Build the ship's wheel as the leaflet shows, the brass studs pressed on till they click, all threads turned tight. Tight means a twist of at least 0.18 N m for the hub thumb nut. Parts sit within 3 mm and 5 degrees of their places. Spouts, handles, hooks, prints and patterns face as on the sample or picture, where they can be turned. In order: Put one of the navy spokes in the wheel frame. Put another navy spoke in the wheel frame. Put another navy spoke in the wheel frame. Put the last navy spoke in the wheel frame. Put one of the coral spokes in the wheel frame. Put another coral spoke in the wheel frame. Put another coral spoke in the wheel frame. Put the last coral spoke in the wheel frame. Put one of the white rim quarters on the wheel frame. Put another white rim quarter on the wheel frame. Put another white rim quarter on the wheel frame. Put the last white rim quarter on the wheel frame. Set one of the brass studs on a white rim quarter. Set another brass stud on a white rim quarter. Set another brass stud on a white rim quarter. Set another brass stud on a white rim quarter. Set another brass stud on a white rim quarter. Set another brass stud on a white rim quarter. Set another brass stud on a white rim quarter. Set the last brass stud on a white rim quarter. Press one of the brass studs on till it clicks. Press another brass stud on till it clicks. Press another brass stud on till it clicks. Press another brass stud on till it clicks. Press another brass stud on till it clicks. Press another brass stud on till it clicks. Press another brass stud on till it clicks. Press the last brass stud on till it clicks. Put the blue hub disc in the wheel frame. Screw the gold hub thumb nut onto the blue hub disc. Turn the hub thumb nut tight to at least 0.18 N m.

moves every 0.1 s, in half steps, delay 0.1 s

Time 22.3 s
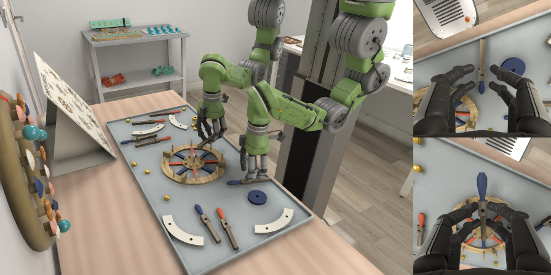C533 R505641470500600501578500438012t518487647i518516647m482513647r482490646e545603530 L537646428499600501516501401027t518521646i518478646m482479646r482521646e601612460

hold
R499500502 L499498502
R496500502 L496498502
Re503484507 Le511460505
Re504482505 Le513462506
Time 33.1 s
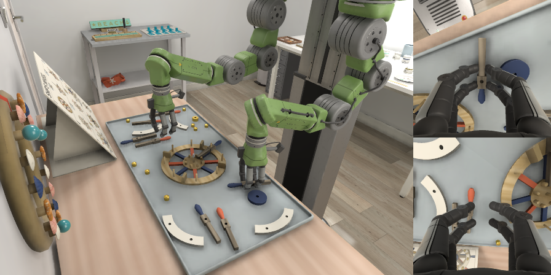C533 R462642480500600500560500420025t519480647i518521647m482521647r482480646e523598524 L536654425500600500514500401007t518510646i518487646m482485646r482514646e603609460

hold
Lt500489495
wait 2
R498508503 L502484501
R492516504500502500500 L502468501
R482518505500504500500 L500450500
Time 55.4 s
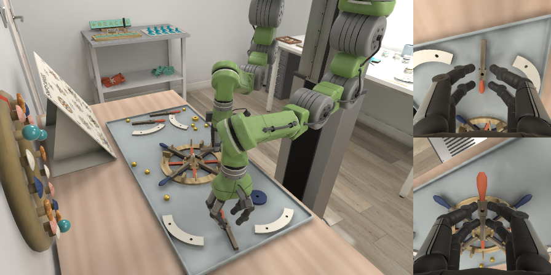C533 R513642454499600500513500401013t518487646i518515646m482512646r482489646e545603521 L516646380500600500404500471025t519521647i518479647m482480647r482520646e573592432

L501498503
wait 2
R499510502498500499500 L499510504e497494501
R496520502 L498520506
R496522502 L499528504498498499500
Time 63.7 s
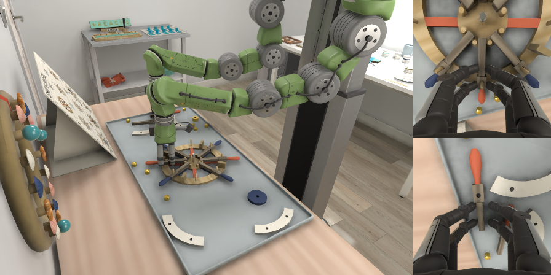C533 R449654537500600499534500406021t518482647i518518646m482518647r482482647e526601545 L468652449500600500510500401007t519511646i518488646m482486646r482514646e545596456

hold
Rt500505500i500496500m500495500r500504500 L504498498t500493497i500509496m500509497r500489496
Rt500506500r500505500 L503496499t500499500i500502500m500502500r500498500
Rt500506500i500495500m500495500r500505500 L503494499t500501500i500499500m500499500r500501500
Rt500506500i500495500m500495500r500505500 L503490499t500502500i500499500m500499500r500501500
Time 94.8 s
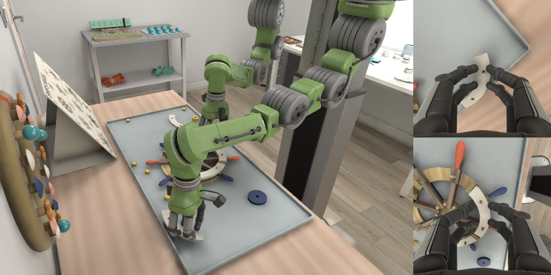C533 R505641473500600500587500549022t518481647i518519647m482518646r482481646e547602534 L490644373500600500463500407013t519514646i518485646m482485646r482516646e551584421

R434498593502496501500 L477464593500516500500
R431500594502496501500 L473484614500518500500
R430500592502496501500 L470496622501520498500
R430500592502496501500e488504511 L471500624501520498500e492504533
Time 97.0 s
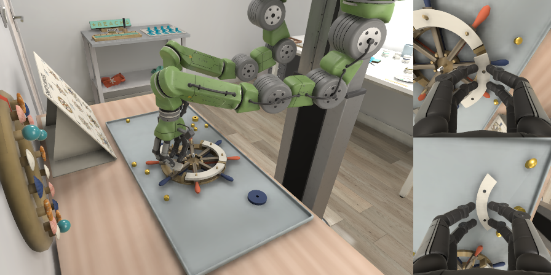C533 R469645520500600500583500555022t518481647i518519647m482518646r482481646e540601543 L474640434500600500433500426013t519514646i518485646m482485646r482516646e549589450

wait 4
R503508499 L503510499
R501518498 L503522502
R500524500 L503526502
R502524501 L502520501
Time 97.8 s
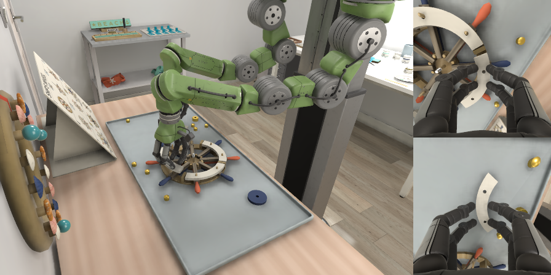C533 R468649520500600500583500555022t518481647i518519647m482518646r482481646e540603543 L474644434500600500433500426013t519514646i518485646m482485646r482516646e549591450

R504522501 L501518498
R503518499 L503518499
R503512499 L503514499
R503506499 L503510499
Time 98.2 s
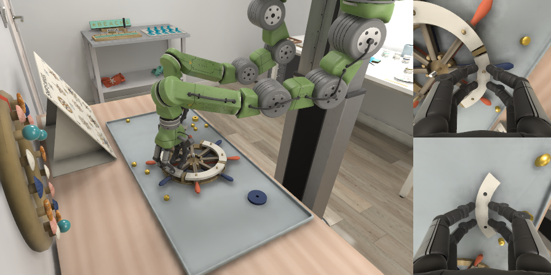C533 R469653520500600500583500555022t518481647i518519647m482518646r482481646e541605543 L474648434500600500433500426013t519514646i518485646m482485646r482516646e550593450

R502502501
hold
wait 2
Rt500506499i500494499m500496500r500504500 L503500499t500493497i500512495m500513495r500487495
L503498499t500498499i500506498m500507498r500493498
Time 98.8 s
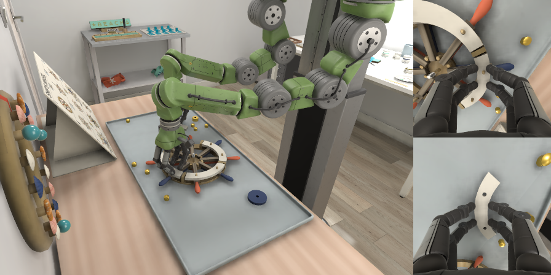C533 R469653520500600500583500555022t518481647i518519647m482518646r482481646e541606543 L474648434500600500433500426013t519514646i518485646m482485646r482516646e550593450

Rt500501500i500499500m500501500r500505500 L503496499t500503500i500499500m500499500r500499500
Rt500502499i500495498m500496498r500505498 L503492499t500504501i500496501m500497501r500502501
Rt500507497i500489496m500490496r500510496 L502484501t500505501m500496500r500503500
Ri500488496m500488497r500511496 L502478501t500503501
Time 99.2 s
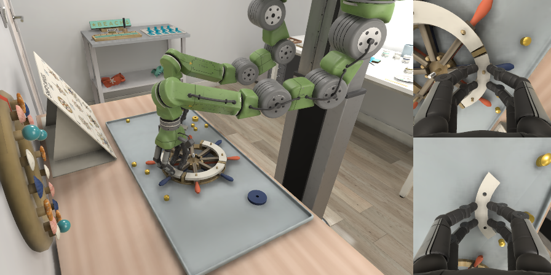C533 R469653520500600500583500555015t518485646i518516646m482516646r482485646e541606543 L474647434500600500433500426017t519517646i518483646m482483646r482517646e550593450

Rt500507498i500487496m500487496r500512496 L502476501t500501500m500499500r500501500
Rt500508497i500486495m500486495r500513495 L503476499
Rt500509497i500485494m500485494r500515494 L503482499
Rt500510496i500484493m500484494r500516493 L503490499
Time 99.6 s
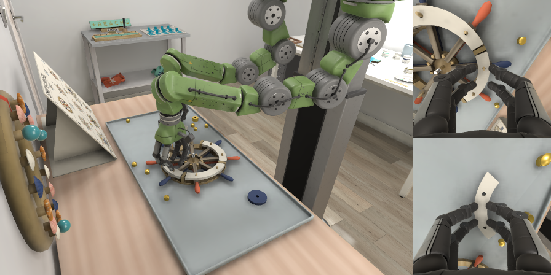C533 R469653520500600500583500555012t518486646i518515646m482516646r482484646e541606543 L475642434500600500433500426021t519519646i518482646m482481646r482519646e549591450

Rr500517493 L502494501
hold
hold
hold
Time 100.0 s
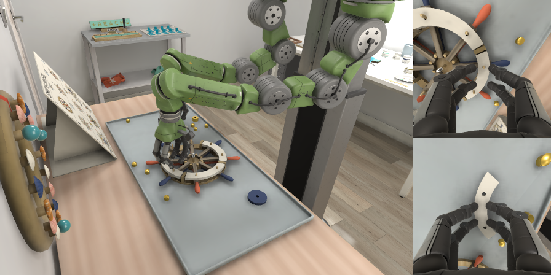C533 R469653520500600500583500555012t518486646i518515646m482516646r482484646e541606543 L475641434500600500433500426021t519519646i518482646m482482646r482518646e549590450

R503488499 L501500496t500502500i500498500m500498500r500502500
R503470499 L499500490
R502450494500504500500 L498498482
R504440486500514500500 L498498474500502500500
R510448466500534500500 L498498470
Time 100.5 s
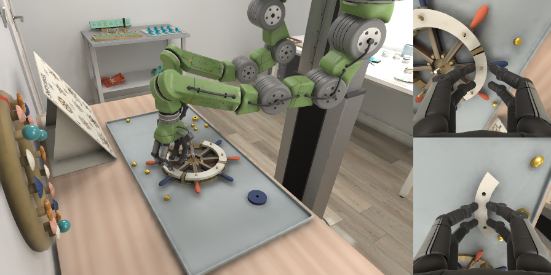C533 R469646520500600500585500553012t518486646i518515646m482516646r482484647e540601542 L474641432500600500433500426025t519520646i518480647m482480647r482520646e548590449

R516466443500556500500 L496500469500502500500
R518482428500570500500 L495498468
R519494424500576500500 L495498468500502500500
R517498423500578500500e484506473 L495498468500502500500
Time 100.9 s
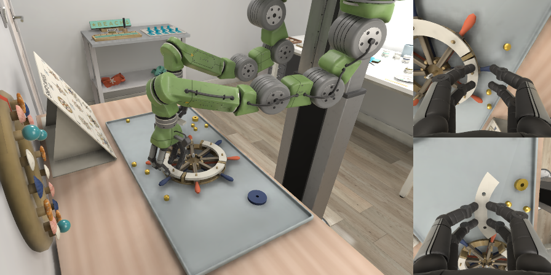C533 R471640508500600500599500515012t518486646i518515646m482516646r482484647e538602538 L472641425501600500432500427025t519521646i518480647m482480647r482520646e546588445

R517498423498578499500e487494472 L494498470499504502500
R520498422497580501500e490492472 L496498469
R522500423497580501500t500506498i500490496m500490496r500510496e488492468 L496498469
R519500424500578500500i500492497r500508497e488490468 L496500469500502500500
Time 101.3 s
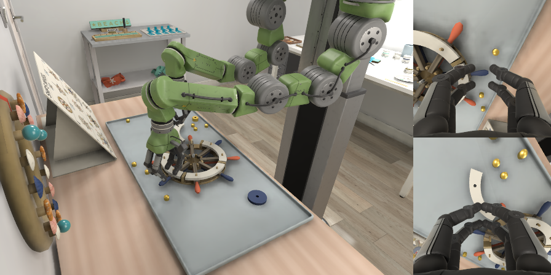C533 R475640491500600500591501459000t518493644i518505642m482506643r482494643e535600532 L471642418500600500430500428025t519521646i518480647m482480647r482520646e544586442

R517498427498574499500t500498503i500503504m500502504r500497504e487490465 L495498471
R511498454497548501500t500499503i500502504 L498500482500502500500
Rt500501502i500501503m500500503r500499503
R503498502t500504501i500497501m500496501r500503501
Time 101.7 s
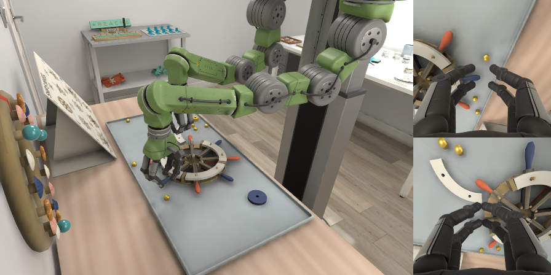C533 R477640479500600500566500425000t518491647i518507646m482508647r482492646e534599528 L470642413501600500429501429025t519521646i518480647m482480647r482520646e542584440

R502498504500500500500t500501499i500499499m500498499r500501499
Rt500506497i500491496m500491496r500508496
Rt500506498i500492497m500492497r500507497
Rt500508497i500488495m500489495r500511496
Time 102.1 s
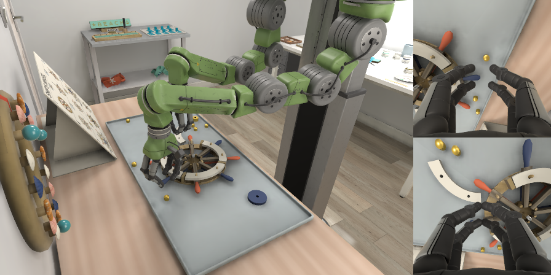C533 R477640479500600500566500425000t518493646i518506646m482506646r482493646e534599527 L470642414500600500429500430025t519521646i518480647m482480647r482520646e542584440

R501500503500498500500t500505498i500492497m500493497r500507498
R501502510500490500500t500499499i500499499m500500499r500501499
R498506521500476500500t500491500i500509500m500510500r500492500
R495508537500454500500t500487500i500514500m500514500r500487500
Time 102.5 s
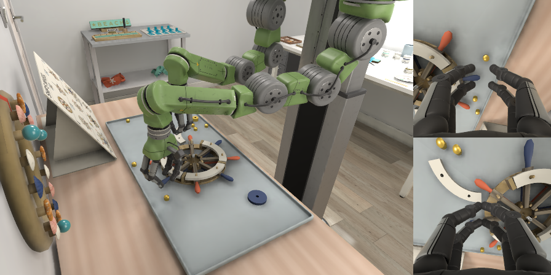C533 R477640480500600500570500429000t518492647i518506647m482506647r482493646e534599529 L470642413500600500429500429025t519521646i518480647m482480647r482520646e542584440

R492506552500434500500
R489504560500424500500
R489504560500426500500e511496527
R492510552500434500500e510506521
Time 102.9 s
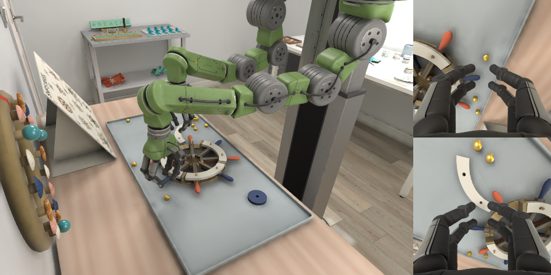C533 R475642491500600500595500468023t518480647i518519647m482519647r482481646e537598534 L470642414500600500429500430025t519521646i518480647m482480647r482520646e542584440

R494516542500446500500e506516513 Le498498499
R497518527502466501500e502516508 Le498496499
R498514513502484501500
R502508504500494500500
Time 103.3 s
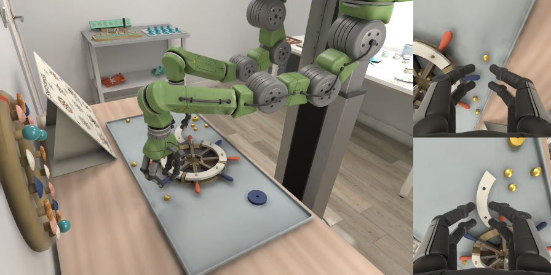C533 R473645498500600500600500501023t518480647i518519647m482520647r482480647e538601537 L470642414500600500429500430025t519521646i518480647m482480647r482520646e542584440

hold
hold
R502498501
hold
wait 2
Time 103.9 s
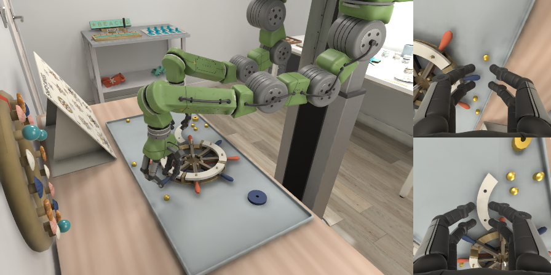C533 R473646499500600500600500502023t518480647i518520647m482520647r482480647e538601537 L470642414500600500429500430025t519521646i518480647m482480647r482520646e542584440

R503508499
R503516499502500501500
R503522502
R502524501
R502522501
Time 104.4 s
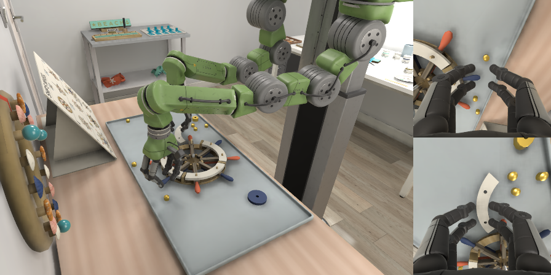C533 R474649499500600500600500502023t518480647i518520647m482520647r482480647e539603537 L470642414500600500429500430025t519521646i518480647m482480647r482520646e542584440

R503516499
R503512499
R502508501
hold
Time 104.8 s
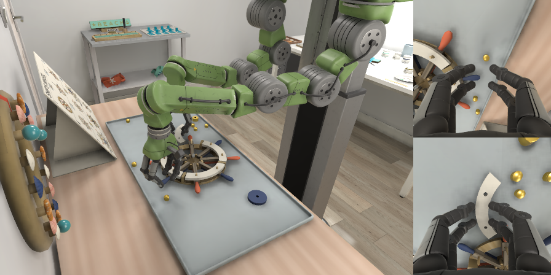C533 R474653499500600500600500502023t518480647i518520647m482520647r482480647e539605537 L470642414500600500429500430025t519521646i518480647m482480647r482520646e542584440

hold
Rt500503500r500503500
Rt500505500r500505500
Rt500505500
Rt500505500r500505500
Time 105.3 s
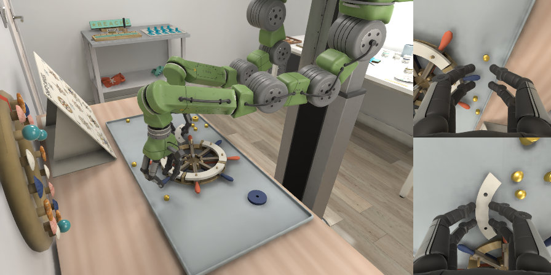C533 R474653499500600500600500502020t518484647i518520647m482520647r482483647e539605537 L470642414500600500429500429025t519521646i518480647m482480647r482520646e542584440

Rt500501499i500498499m500498499r500501499
Rt500505498i500491497m500491497r500507497
Ri500490497m500490497r500508497
Rt500505498i500492498
Rt500504499i500492498m500491498r500509497
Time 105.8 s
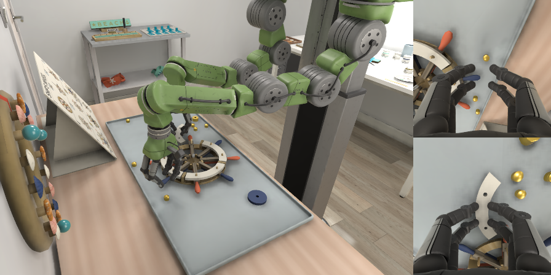C533 R474653499500600500600500502013t518488646i518517646m482517646r482485646e539605537 L470642414500600500429500430025t519521646i518480647m482480647r482520646e542584440

Rt500505498i500491497m500490497r500510496
Rt500506498i500489496m500489496r500512496
R502500501t500506497i500488495m500488495r500513495
R502488501t500507497i500487495m500486495r500514495
R502470501t500508496i500485494m500485494r500515493
R503448499
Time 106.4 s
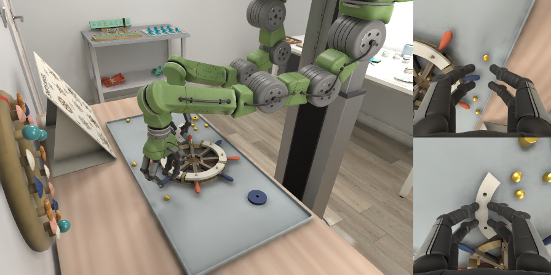C533 R474650499500600500600500502013t518488646i518517646m482517646r482485646e539604537 L470642414501600500429500430025t519521646i518480647m482480647r482520646e542584440

R504438498500502500500
R504448491500510500500e489482491
R505466482500522500500e487496487 Le498500499
R509484465500542500500e486502481 Le498496499
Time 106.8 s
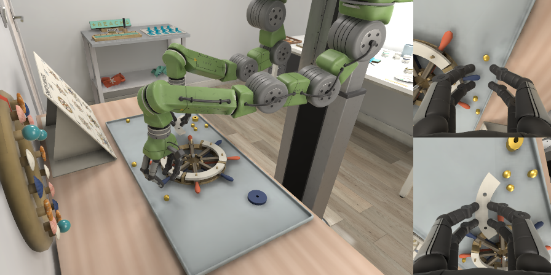C533 R474641497500600500600500494013t518488645i518517646m482517646r482485646e537600536 L470642414500600500429500430025t519521646i518480647m482480647r482520646e542584440

R511494450500560500500
R514500442500570500500e486504474
R514498442499572502500e489494473
R514498442497572501500e489490473
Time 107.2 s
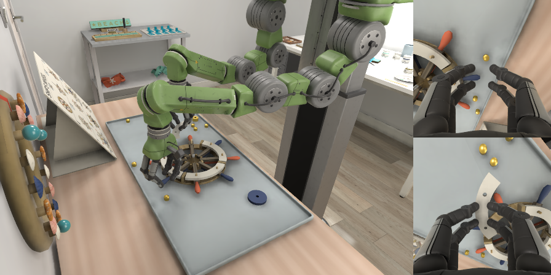C533 R476640486499600501586501450013t518488645i518517646m482517646r482485646e535600531 L470642414500600500429500430025t519521646i518480647m482480647r482520646e542583440

R513500444498572499500e487494472
R511500450500564500500e489496473
R510498459499552502500e489502476 Le497496498
R508498474497534501500
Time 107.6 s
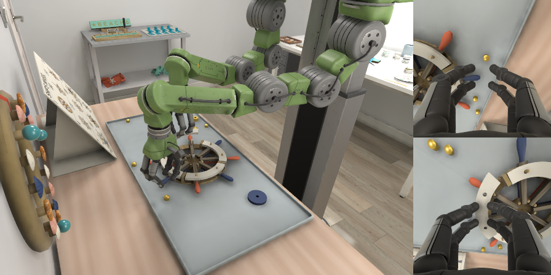C533 R478640475500600501555501417013t518488645i518517646m482517646r482485646e533599525 L470642414500600500429500430025t519521646i518480647m482480647r482520646e542583440

R506498487498518499500
hold
hold
R502498501499500502500
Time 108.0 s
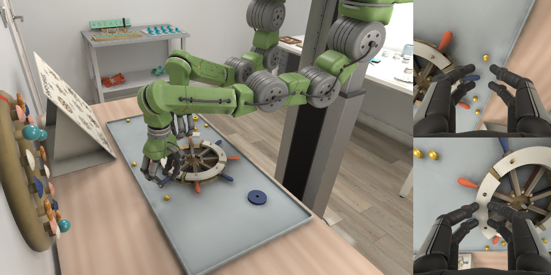C533 R479640473500600500548500413013t518488645i518517646m482517646r482485646e533599524 L470642414500600500429500430025t519521646i518480647m482480647r482520646e542583440

hold
hold
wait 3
R502512504 Le500488500
R502524504
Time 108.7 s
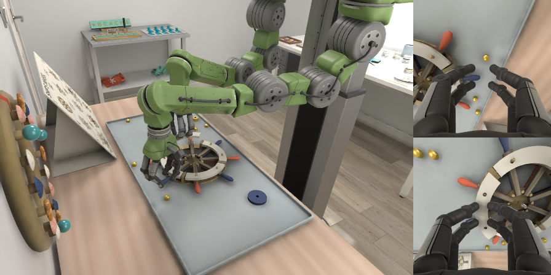C533 R479640473499600500548500412013t518488645i518517646m482517646r482485646e533600524 L470642414500600500429500430025t519521646i518480647m482480647r482520646e542582440

R503526502
R502518501500502500500
R502518501
R502520501
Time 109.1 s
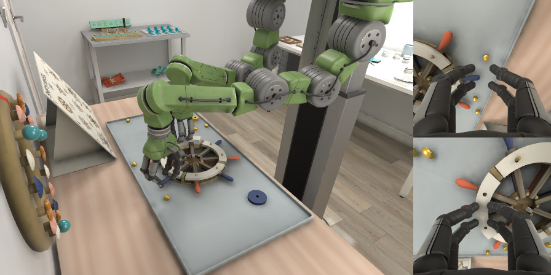C533 R479645473500600500548500412013t518488645i518517646m482517646r482485646e533603525 L470642414500600500429500429025t519521646i518480647m482480647r482520646e542582440

R502516501
R502508501
R502502501
hold
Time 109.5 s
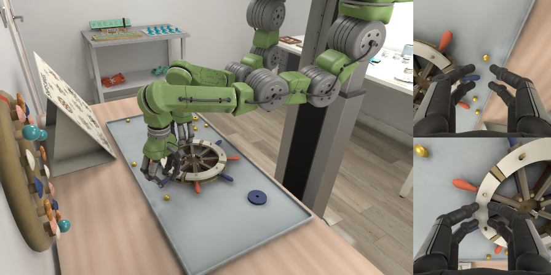C533 R479648473500600500548500412013t518488645i518517646m482517646r482485646e533604525 L470642414500600500429500429025t519521646i518480647m482480647r482520646e543582440

hold
R502500501t500507497i500487495m500487495r500514494
R502498501t500501499i500494498m500493498r500506498
R502496501t500494501i500501500m500501500r500497500
R502492501t500492501i500504501m500504501r500494501
R502484501t500492501i500505501
R503476502t500496501
